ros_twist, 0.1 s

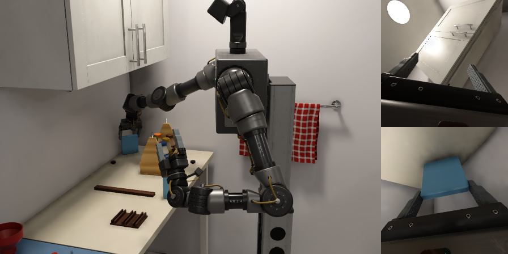R 620 -664 107, 23 -39 -89, 86 51 0, 100. L 303 240 378, 26 -59 77, 56 -55 -62, 110. Base. Camera 152 1622 824, 5 -96 -28, -100 -5 -1

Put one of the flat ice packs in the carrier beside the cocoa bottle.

right_twist: {linear: {x: 0.000, y: 0.000, z: 0.000}, angular: {x: 0.00, y: 0.00, z: 0.00}}
right_gripper: {position: 0.090}
left_twist: {linear: {x: 0.000, y: 0.000, z: 0.000}, angular: {x: 0.00, y: 0.00, z: 0.00}}
left_gripper: {position: 0.110}
cmd_vel: {linear: {x: 0.000, y: 0.000}, angular: {z: 0.00}}
